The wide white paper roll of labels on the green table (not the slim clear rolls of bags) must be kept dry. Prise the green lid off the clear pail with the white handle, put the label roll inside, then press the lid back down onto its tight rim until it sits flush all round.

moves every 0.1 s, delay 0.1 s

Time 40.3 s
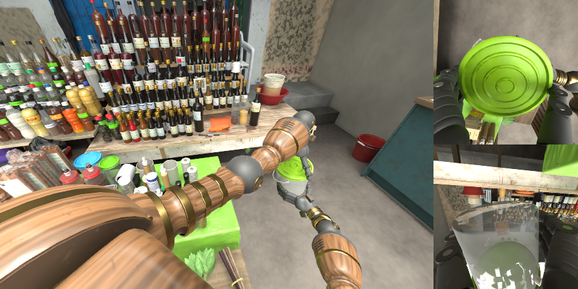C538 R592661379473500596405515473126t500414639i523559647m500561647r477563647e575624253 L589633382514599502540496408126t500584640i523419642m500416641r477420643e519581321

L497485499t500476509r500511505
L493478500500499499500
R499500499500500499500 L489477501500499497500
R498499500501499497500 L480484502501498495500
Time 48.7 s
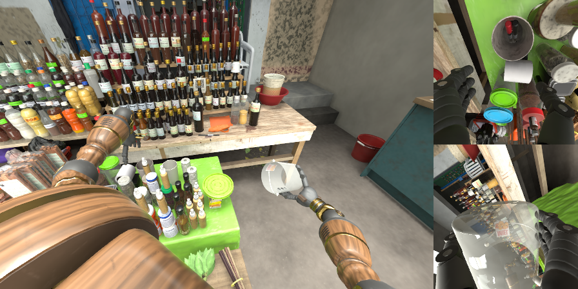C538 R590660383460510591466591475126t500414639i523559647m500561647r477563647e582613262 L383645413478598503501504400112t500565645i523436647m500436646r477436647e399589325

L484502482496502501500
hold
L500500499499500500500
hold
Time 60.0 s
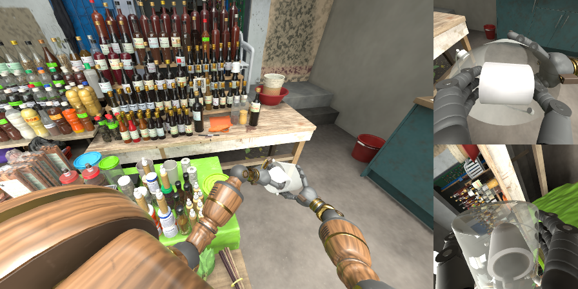C538 R590660383460510591466591475126t500414639i523559647m500561647r477563647e582613261 L572651380583545533537500407089t500553646i523452648m500446647r477449647e477639291

Li500459485r500477494
R500498498 L499498499
R499500500 L499500501r500476494
Lr500476493
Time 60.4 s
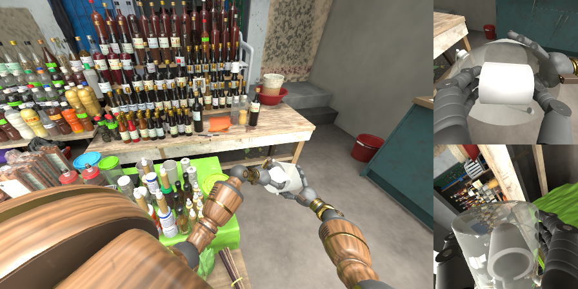C538 R590660383460510591466591475126t500414639i523559647m500561647r477563647e582612262 L572651380583545533537500407090t500553646i523452648m500446647r477449647e477639291

L499499501i500459485r500475493
hold
hold
R500499499 Lr500474492
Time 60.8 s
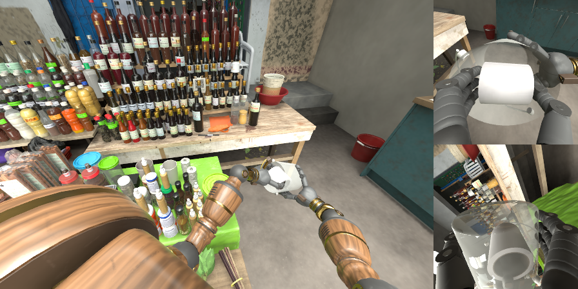C538 R590660383460510591466591475126t500414639i523559647m500561647r477563647e582612262 L572651381583545533537500407089t500553646i523451648m500446647r477448648e476639291

hold
R501499498 L500499499i500459485r500473492
hold
Li500459484r500473491
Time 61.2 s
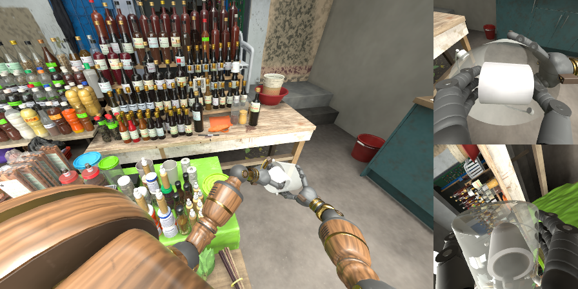C538 R590660383460510591466591475126t500414639i523559647m500561647r477563647e582613262 L572651380583545533537500407089t500552646i523451648m500446647r477448647e477639291

Lr500472491
L499498500
R500499499
R502500499 L501500500r500471491
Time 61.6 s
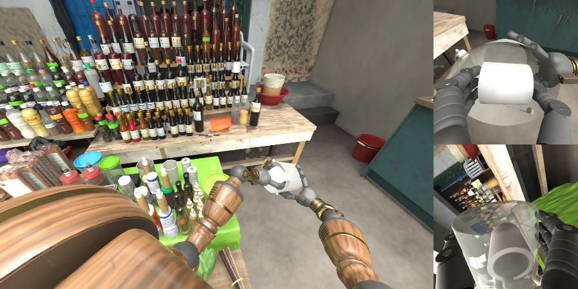C538 R590660383460510591466591475126t500414639i523559647m500561647r477563647e582613262 L573650380583545533536500407089t500552646i523451648m500445647r477448647e477639291

hold
L500499500r500471490
Lr500470490
hold
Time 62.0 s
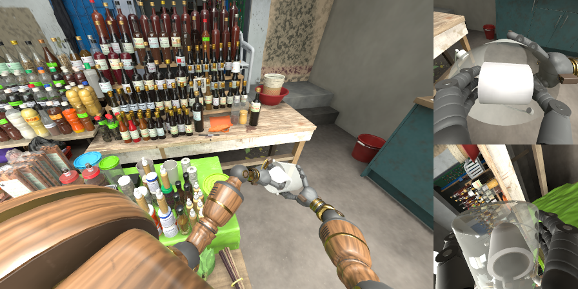C538 R591660383460510591466591475126t500414639i523559647m500561647r477563647e582613262 L573651380583545532536500407089t500552646i523450648m500445647r477448647e477639291

hold
Lr500469490
L497499500
R499498499 L492496499
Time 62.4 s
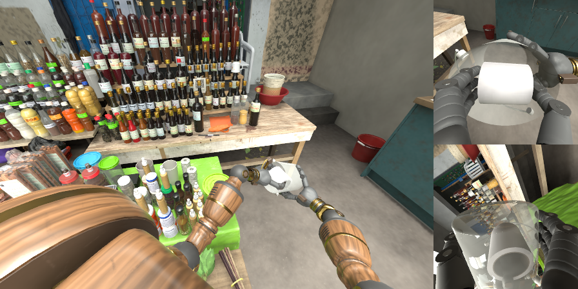C538 R590660383460510591466591475126t500414639i523559647m500561647r477563647e581613261 L572651380583545532536500407089t500552646i523450648m500445647r477447647e476639291

L487493496m500496499r500469490
R502500499 L481491494
L475489494t500536487i500460484m500496499r500468489
Rt500555513i500477501m500476501r500475502 L469483491t500541485i500456482m500491499r500464487
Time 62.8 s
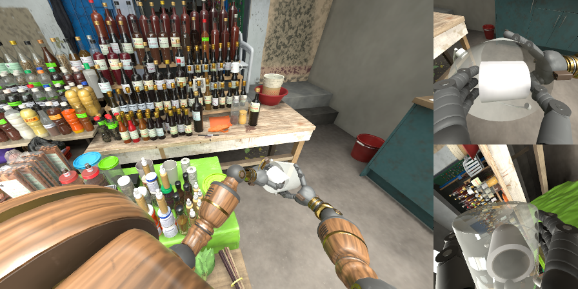C538 R589660384459510591466591474126t500414639i523559647m500561647r477562647e581612262 L566648378583545532536500407094t500553646i523441646m500441646r477440646e471641289

L469477488t500535487i500466485m500500501r500472489
R501500498 L474479490t500534488i500467487m500495501r500479492
R499498500t500552511i500474501m500473501r500472502 L481487492t500496503i500510506r500511506
L490493496t500484508i500518509r500519509
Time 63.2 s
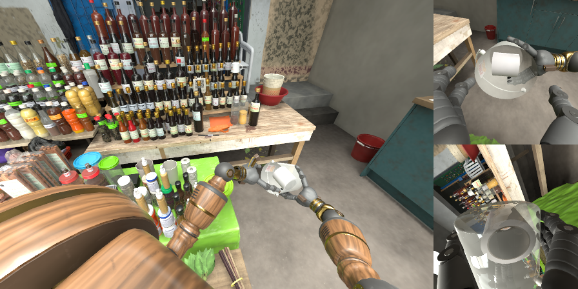C538 R590660383460510591466591475126t500417641i523561647m500563646r477565646e582612262 L555640374583545533537500407126t500586636i523411636m500435647r477415638e461643288

Rt500550511m500471502r500470502 L497498498t500482508i500522510r500519508
L501499499t500489505i500514506r500511505
L501499499r500505502
hold
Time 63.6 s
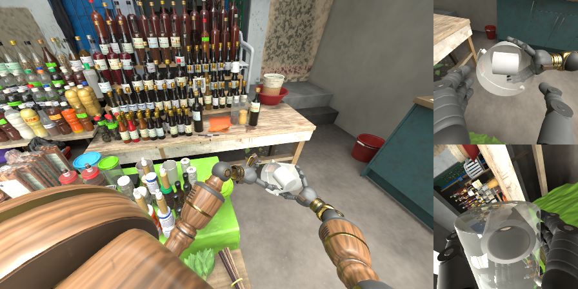C538 R590660383460510591466591475126t500417641i523561647m500563646r477565646e581613261 L555640373583545533537500407117t500569644i523433646m500434647r477433646e460643288

R500498499 L499498499
hold
L496502502499500504500t500510499i500490499m500490499r500490499
L486504504496499509500t500518494i500481494m500482494r500481494
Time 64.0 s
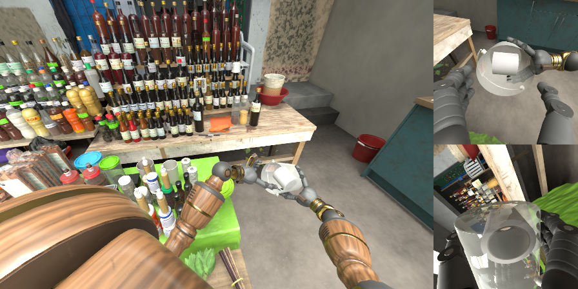C538 R590660383460510591466591475126t500417641i523561647m500563646r477565646e582613262 L554640374582547533537500407121t500570645i523432647m500431646r477432646e460643289

Rt500548511i500472501m500470502r500469502 L473506506493496515500t500525487i500475488m500476488r500475488
R499498499 L462510508491494520500t500522485i500478487m500478487r500479487
L457512510490493522500
L456512509489492523500i500493495r500493495
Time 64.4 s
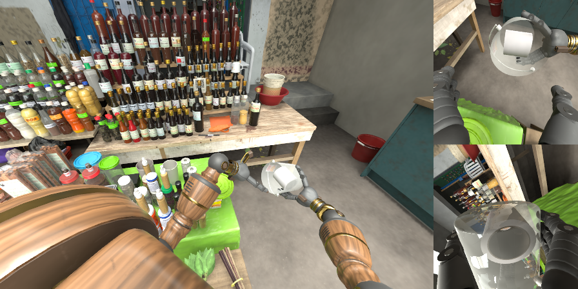C538 R591660383460510591466591475126t500417641i523561647m500563646r477565646e582613261 L539645377564571531544500410126t500594632i523405634m500405634r477406634e456640297

R499500500 L456511508488491523500
L456510508489490523500
L455510507489490523500
R499498499 L455510506488489522500
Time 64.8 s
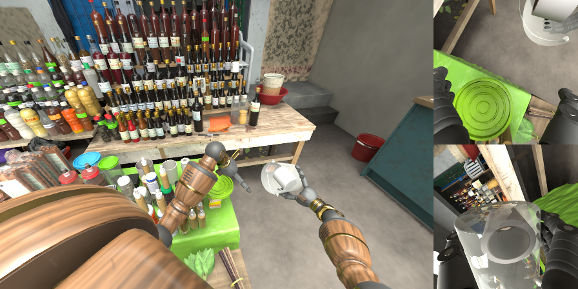C538 R590660383460510591466591475126t500417641i523561647m500563646r477565646e581614261 L518650381532592524556502417126t500598629i523403632m500403632r477404632e455636305

Rt500547511 L460508506489490520500
L467507505491492517500
L477505502494494511500
R500498500 L490501500498497505500
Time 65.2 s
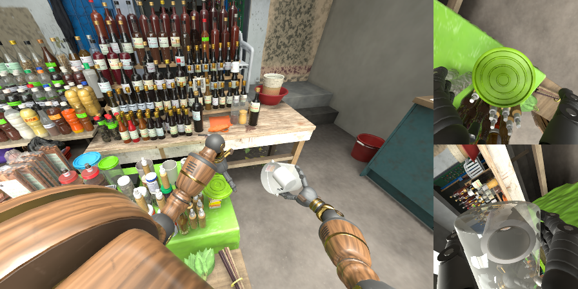C538 R590660383460510591466591475126t500417641i523561647m500563646r477565646e582613262 L503654382506599513566506425126t500598629i523403632m500403632r477404632e455633311

hold
Rt500546511m500469502r500468502
L500500500
L501500500
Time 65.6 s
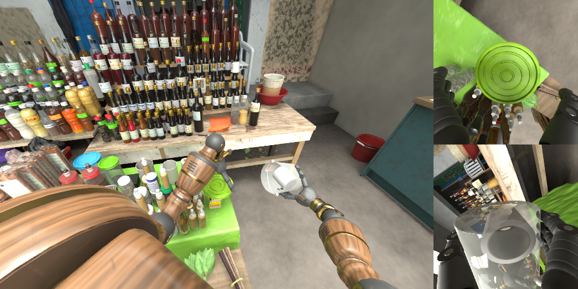C538 R590660383460510591466591475126t500417641i523561647m500563647r477565646e582612262 L503654383505599513566507425126t500598629i523403632m500403632r477404632e456633311

hold
hold
Rt500545511 L499506499497500501500t500499501r500501501
L498513498494500502500t500495504i500502501m500502501r500503502
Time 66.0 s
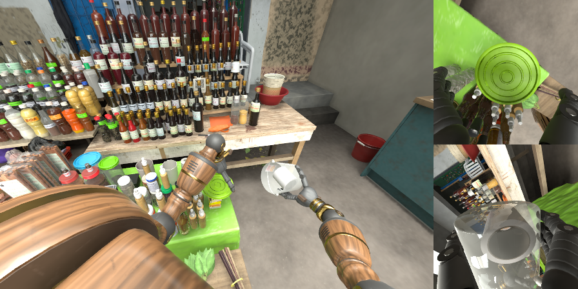C538 R590660383460510591466591475126t500417641i523561647m500563647r477565646e582613261 L503655382504599511566506425126t500598629i523403632m500403632r477404632e456633311

L499519499492500503500t500498501i500501500m500500499r500501501
L501522500492501504500t500494505i500503502m500503502r500504503
R501500500 L501520500495500503500t500500501i500499500m500499500r500500499
Rt500544511 L500516500498500501500t500496503i500502502m500502502r500502501
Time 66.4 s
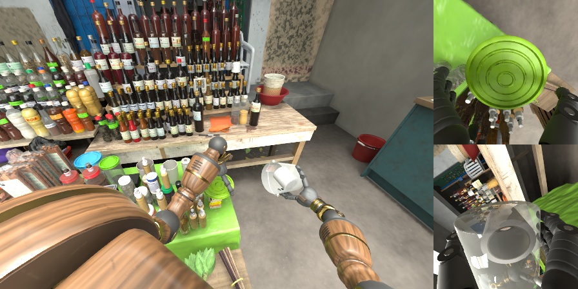C538 R591660383460510591466591475126t500417641i523561647m500563647r477565646e582613261 L503664382500600501566501425126t500594632i523405633m500405633r477407635e460632312

L499512499499500500500t500499501i500503501m500503501r500501500
L499508499t500495503i500501500m500501500
L500504500t500489507i500503502m500503502r500505503
Lt500499501i500500499m500500499r500501500
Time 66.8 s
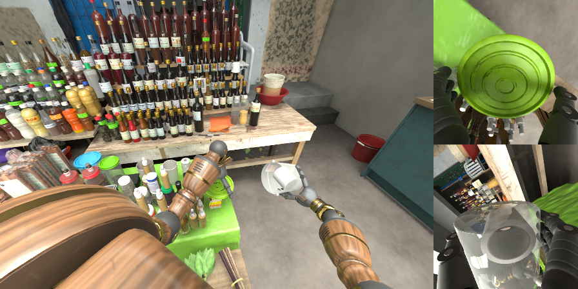C538 R591660383460510591466591475126t500417641i523561647m500563647r477565646e582613261 L503668382500600500566500425126t500590635i523407634m500407634r477409635e460632311

R499499500t500543511 L499500500t500495503i500504502m500504502r500504502
L498499499t500500501i500502501m500502501r500503503
Lt500491506i500510507m500510507r500510507
R500498499 L499499499t500491506i500511508m500511508r500510507
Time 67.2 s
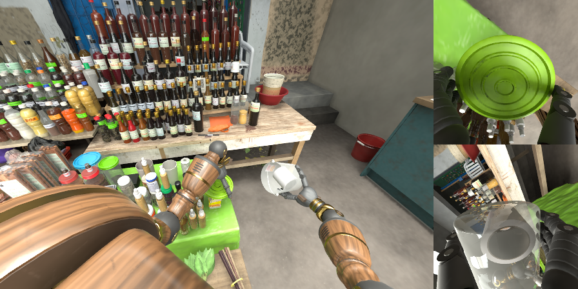C538 R590660383460510591466591475126t500416640i523561647m500563647r477565646e582613261 L502668382500600500566500425126t500587638i523411637m500411637r477413639e460632311

Lt500488507i500512508m500512508r500512508
Lt500499500i500499499m500501500r500500499
R499500501 Lt500492504i500501500m500503501r500502500
Rt500542511r500468502 Lt500483507i500505502m500507503r500506502
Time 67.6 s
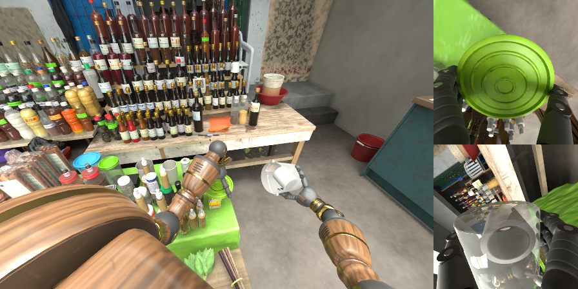C538 R590660383460510591466591475126t500416640i523561647m500563647r477565646e582612262 L502668382500600500566500425126t500585639i523415640m500413639r477417641e460632311

Lt500477509i500510504m500511505r500510504
L499499499
L499493499501500499500m500512505
L500486500503500499500
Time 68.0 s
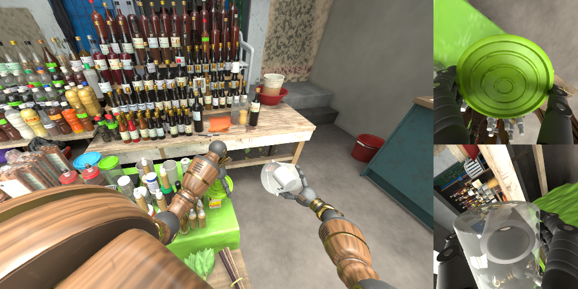C538 R590660383460510591466591475126t500416640i523560647m500562647r477564647e582613262 L502667382500600501566500425126t500583640i523416640m500414639r477418641e459632311

L503477500505501498500
R500498498500500501500 L510472500507502495500
R500497498499501506500 L525470502508503492500
R502499498497503511500t500541511 L540472504507505490500
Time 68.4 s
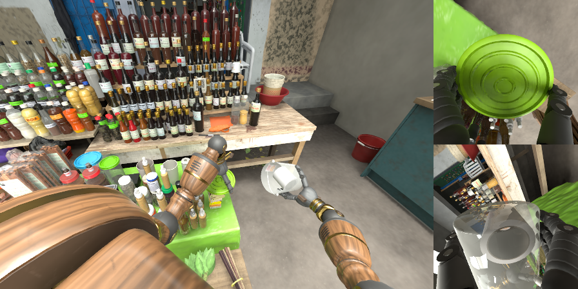C537 R591660383460510591463589474126t500416640i523560647m500562647r477564647e582613262 L508656383508599510564503423126t500583640i523416640m500414639r477418641e461632312

R502501497496503515500 L547473504506506490500
R501501496495503516500 L547472501504506490500
R501499497495504517500 L546471499503506491500
R500500497496504517500 L546472498501506493500
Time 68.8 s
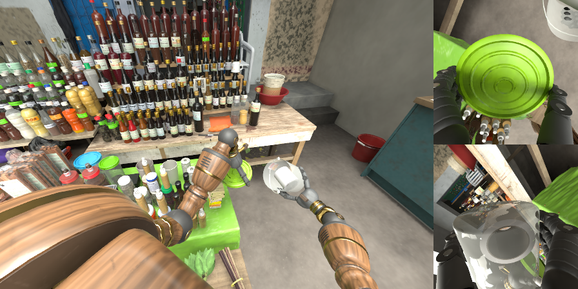C538 R591660382463507593442576471126t500415640i523560647m500562647r477564647e580617258 L529644384523596515557500418126t500583640i523416640m500414639r477418641e474630312

R500499498496503517500 L547473498500506495500
R500501498496503516500 L547475499499506496500
R500500498496504516500 L548477498499505497500
R500499498496504517500 L549479497499505498500
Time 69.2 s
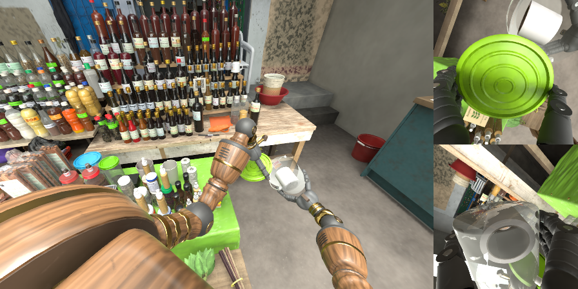C538 R591661381466504594423557470126t500415640i523560647m500562647r477564647e578620256 L550633383530595512549495413126t500583640i523416640m500414639r477418641e491621315

R500500497496503517500 L551482497498505500500
R501500497496503516500 L552486498498505502500
R501501497496503515500 L551492499499505504500
R501500497497503515500 L548498499499504505500
